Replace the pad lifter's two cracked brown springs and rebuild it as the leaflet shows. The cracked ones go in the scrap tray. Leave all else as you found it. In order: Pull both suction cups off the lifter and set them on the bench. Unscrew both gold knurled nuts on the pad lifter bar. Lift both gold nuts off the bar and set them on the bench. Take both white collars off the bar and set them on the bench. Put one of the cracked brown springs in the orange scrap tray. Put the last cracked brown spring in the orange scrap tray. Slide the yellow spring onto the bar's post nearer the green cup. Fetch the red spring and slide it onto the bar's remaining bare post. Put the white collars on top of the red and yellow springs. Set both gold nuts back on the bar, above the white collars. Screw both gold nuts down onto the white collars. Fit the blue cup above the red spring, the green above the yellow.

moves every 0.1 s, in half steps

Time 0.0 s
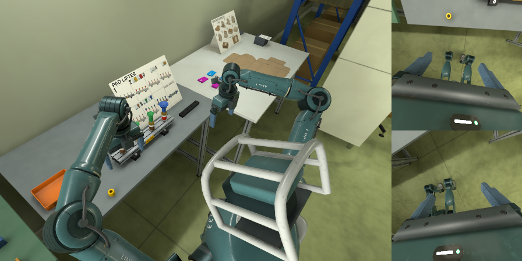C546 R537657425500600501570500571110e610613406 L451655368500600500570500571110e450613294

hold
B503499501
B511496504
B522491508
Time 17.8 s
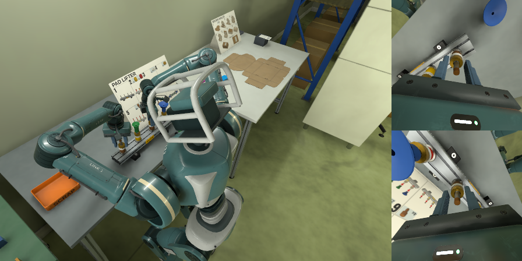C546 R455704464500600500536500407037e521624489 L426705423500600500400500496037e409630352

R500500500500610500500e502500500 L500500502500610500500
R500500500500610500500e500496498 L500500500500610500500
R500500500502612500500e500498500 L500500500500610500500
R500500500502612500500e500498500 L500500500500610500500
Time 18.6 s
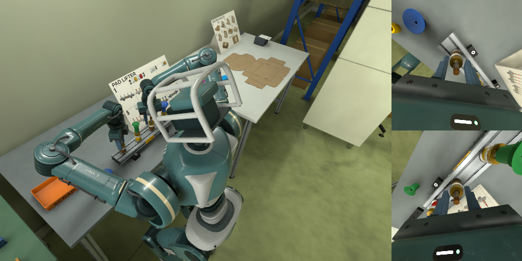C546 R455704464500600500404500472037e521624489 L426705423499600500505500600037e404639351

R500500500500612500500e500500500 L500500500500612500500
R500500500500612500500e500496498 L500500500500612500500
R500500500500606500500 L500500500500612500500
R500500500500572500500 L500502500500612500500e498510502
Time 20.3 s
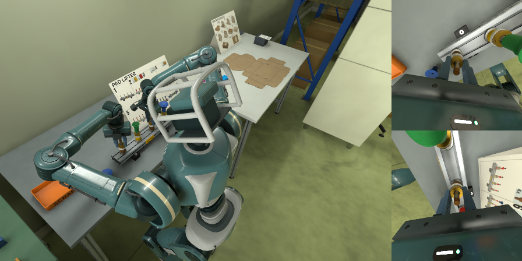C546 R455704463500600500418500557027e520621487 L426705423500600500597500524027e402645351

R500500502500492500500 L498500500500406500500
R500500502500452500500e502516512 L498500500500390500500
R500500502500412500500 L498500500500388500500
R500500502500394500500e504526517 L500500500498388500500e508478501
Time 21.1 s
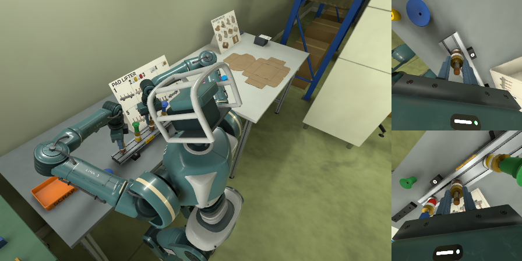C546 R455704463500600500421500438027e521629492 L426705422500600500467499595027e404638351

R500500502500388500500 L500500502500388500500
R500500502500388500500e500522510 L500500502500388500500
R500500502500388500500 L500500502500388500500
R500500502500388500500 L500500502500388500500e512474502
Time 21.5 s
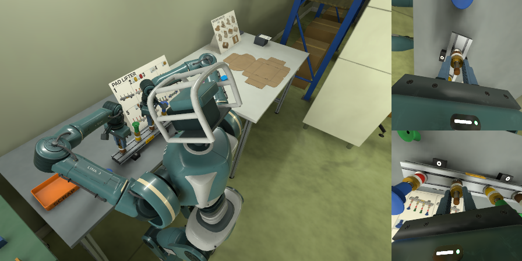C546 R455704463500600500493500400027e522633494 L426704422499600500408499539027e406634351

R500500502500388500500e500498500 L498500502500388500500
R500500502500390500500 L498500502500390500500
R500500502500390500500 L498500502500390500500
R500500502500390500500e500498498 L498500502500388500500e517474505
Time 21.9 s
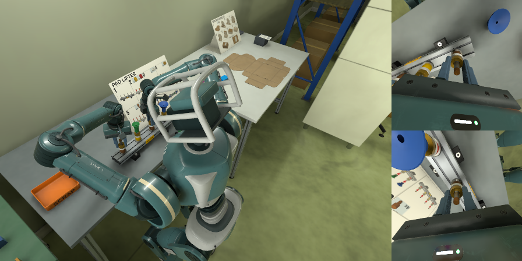C546 R455704463500600500569501428027e522634494 L426704422499600500409500458027e409628352

R499500504500388500500 L498500502500388500500
R499500504500388500500 L498500502500388500500
R499500504500388500500e498496498 L498500502500388500500
R499500504502390500500 L498500502500388500500
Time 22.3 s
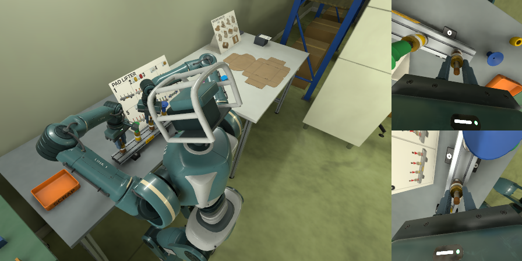C546 R455704463500600500600500502027e522633494 L426704422499600500469500405027e413623353

R499500504502388500500 L496500501500388500500e527466510
R499500504500388500500e500496498 L496500501500388500500
R499500504500388500500 L496500499500386500500
R499500504502390500500e499494496 L496500499500388500500
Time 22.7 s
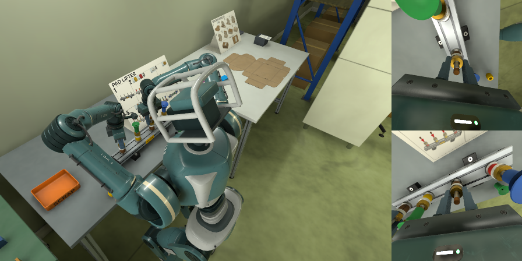C546 R455704463500600500566500575027e522633494 L426704423500600501550501414027e419616356

R499500504502388500500 L496500499500390500500
R497500504502386500500 L496502499498396500500
R497500504502394500500 L496502499498412500500
R497500504502420500500 L496502499500448500500
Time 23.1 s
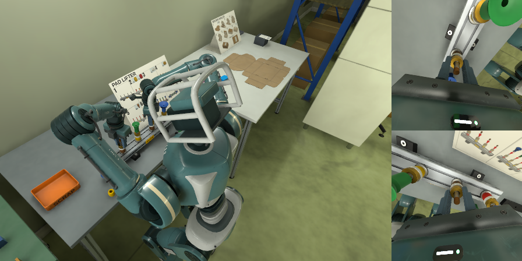C546 R455704463500600500492500600027e522634495 L426704423500600501594500466027e426610358

R497500504502450500500
R498500502502476500500
L496502499498500500500
hold
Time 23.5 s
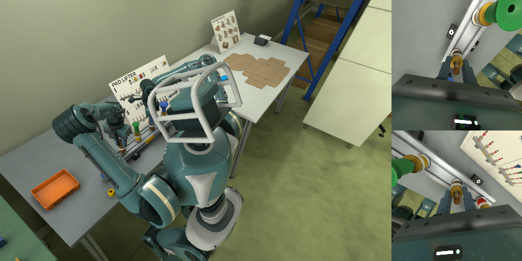C546 R455704463500600500476500597027e522635495 L426704423500600501595500469027e427610359

hold
R498500502500502500510 L496502499500502500510
Re501508504
R500500502502500500500
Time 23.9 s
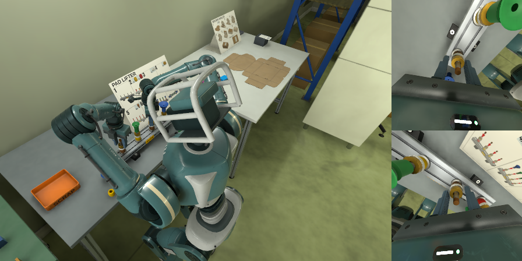C546 R454704463500600500476500597037e522635495 L425704423500600501595500469037e427610358

hold
R500500500500508500500
R500500498500546500500
R500500498500588500500 L500500500500508500500
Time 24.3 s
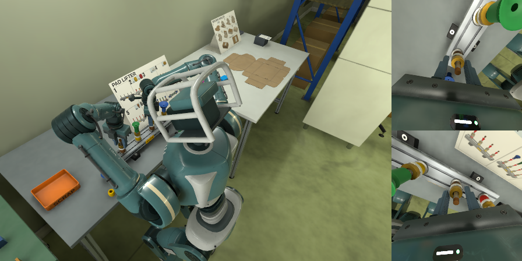C546 R455704463500600501499499600037e522635495 L426704423500600501595500468037e427610358

R500500500500608500500e499482492 L502500498500546500500
R500500500500612500500 L502500498500588500500
R500500500500612502500e501484492 L500500500500608500500
R500500500500610500500 L500500502500610500500
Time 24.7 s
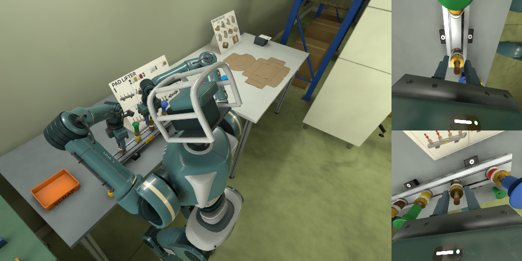C546 R455704463500600501565500576037e522631493 L426704422500600500566500424037e421614356

R500500500500612500500 L500500502500612500500
R500500500500612500500e500480490 L500500500500612500500
R500500500500612500500 L500500500502612500500
R500500500500612500500 L500500500502612500500e479524491
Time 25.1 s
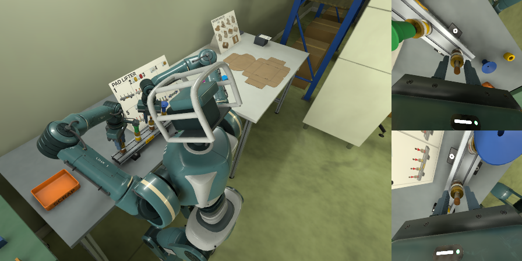C546 R454704464500600500600500492037e521626490 L426704423500600500477500403037e414621354

R500500498500612502500e500484490 L500500500500610500500
R500500500500612502500e502498498 L500500500500610500500
R500500500500612500500e500502500 L500500500500612500500
R500500500500610500500e500504502 L500500500500612500500
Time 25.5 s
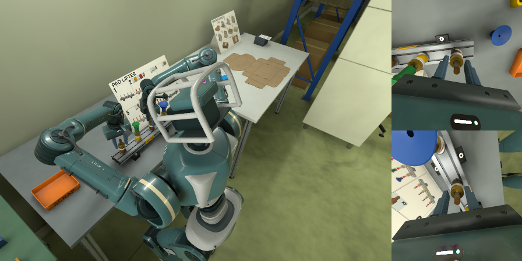C546 R454704463500600501561501421037e521624489 L426704423500600500413500451037e410627352

R500500500500612500500 L500500500500612500500
R500500500500612500500e500500502 L500500500500612500500
R500498500500612500500e500502502 L500500500500612500500
R500500500500612500500e501506504 L500500500500610500500
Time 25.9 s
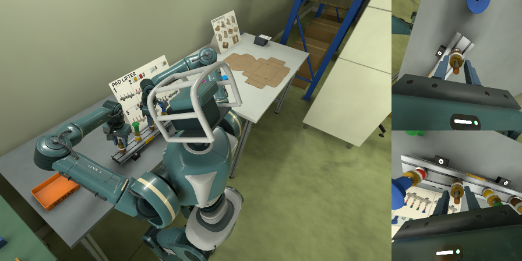C546 R455704464500600500482500402037e521624489 L426704423499600500405499532037e407632352

R500502500500612500500e500498498 L502500500500612498500
R500502500500612500500e500500500 L500500500500612498500
R500500500500610500500e500498500 L500500500500610500500
R500500500500610500500e500502500 L500500500502610500500
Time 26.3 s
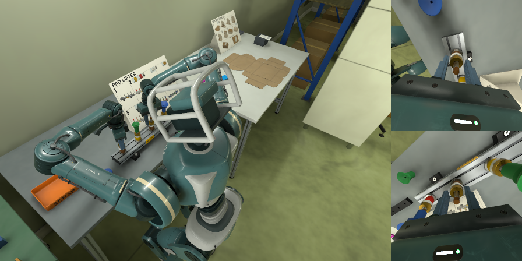C546 R454704464500600500415500448037e521624489 L426704423500600500460500592037e405637351

R500500500500612500500e500500500 L500500500500612500500
R500498500500612500500e500502502 L500500500500612500500
R500500500500612500500e500500500 L500500502500612500500
R500502500500604500500 L500502500500612500500
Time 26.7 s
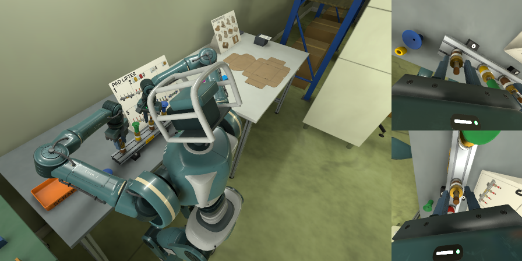C546 R455704463500600500404499527037e521624489 L426704423500600500540500592037e403641351

R500500500500574500500e499488492 L500500500500612500500e496512499
R500498500500540500500 L500500500500606500500
R500500500500516500500 L500500500500574500500
R500500500 L500500500500538500500
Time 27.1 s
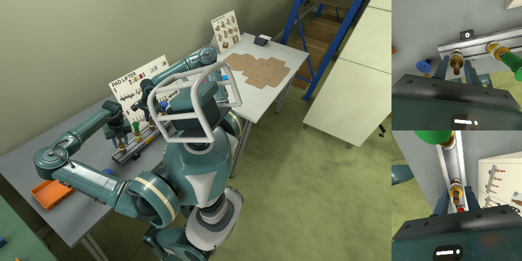C546 R454704464500600501415499552037e521622488 L426704423500600500588500548037e403644351

L500500500500514500500
hold
L500500500500500500500
R500500500500498500463 L500500500500500500463
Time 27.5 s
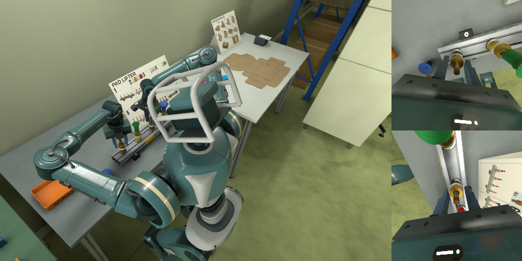C546 R455704463500600501415499552037e521622488 L426704423500600500589500545036e402645351

hold
R500500500500500500500
hold
hold
hold
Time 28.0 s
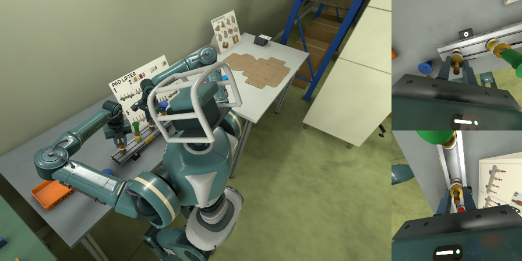C546 R455704463500600500414500552027e521622488 L426704423500600500589500545027e402645351

L500500500500454500500
R498500502500492500500 L500500500500406500500
R498500502500454500500 L500500500500388500500e506478499
R498500502500412500500 L500500500500390500500
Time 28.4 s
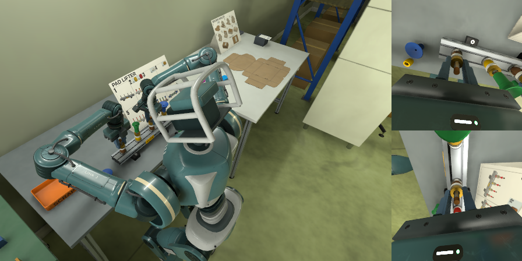C546 R455704463500600500405500531027e521623488 L426704423500600500544500590027e403642351

R498500502500392500500e504526517 L500500500500388500500
R498500502500388500500 L500500500500388500500
R500500502500386500500e502526514 L500500500500388500500
R500500502500386500500 L500500502500388500500
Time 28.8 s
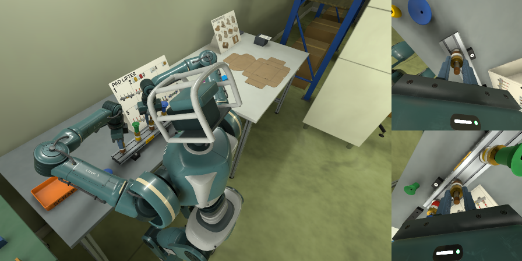C546 R455704463500600500413500451027e521628492 L426704422500600501463499593027e404639351

R500500502500386500500e500522512 L500500502498388500500e510474503
R500500502500388500500 L500500502500388500500
R500500502500388500500e500522510 L500500502500388500500
R500500502500388500500 L500500502500388500500
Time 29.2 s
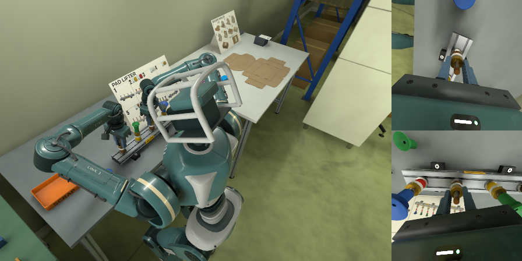C546 R455704463500600500478500402027e522632494 L426704422499600500407499536027e406634351

R500500502500386500500e500500500 L500500502500386500500
R500500502500388500500 L498500502500386500500
R500500502500388500500 L498500502500388500500e517470505
R500500502502388500500e500498498 L497500504500388500500
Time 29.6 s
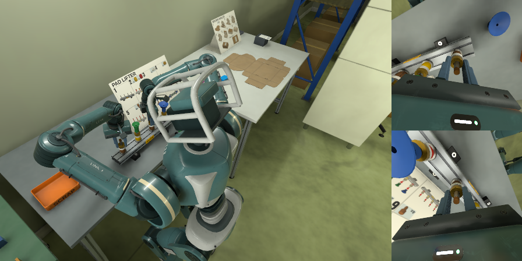C546 R455704463500600500549500413027e522634494 L426704422499600500407500464027e409628352

R499500504502388500500 L498500502500388500500
R499500504500388500500 L498500502500388500500
R499500504500388500500e500496498 L496500501500388500500
R499500504502390500500 L496500501500388500500
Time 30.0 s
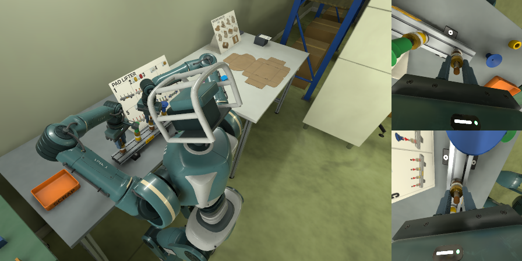C546 R455704463500600500599500488027e522633494 L426704422500600500474500403027e413623353

R499500504502390500500 L496500501500388500500
R499500504502388500500e500496500 L496500501500388500500e529466510
R499500504502388500500 L496500499500388500500
R497500504502388500500e500496498 L496500499500388500500
